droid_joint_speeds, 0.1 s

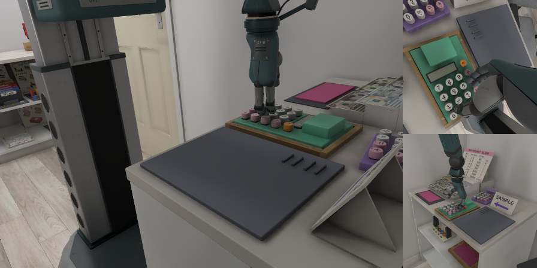R joints -16 52 103 25 84, 517 168 853, -23 56 -80, 31 -74 -60, 56, tips 15 12 125, 21 83 126, 4 82 125. Torso joints 731. Camera 880 -347 1041, -70 59 -40, 67 74 -7

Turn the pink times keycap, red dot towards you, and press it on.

[-0.03, -0.03, 0.09, -0.06, 1.94, 0.42, 0.000, 0.000, 0.000, 0.000, 0.000, 0.000, 0.000, 0.000, 0.000, 0.000]
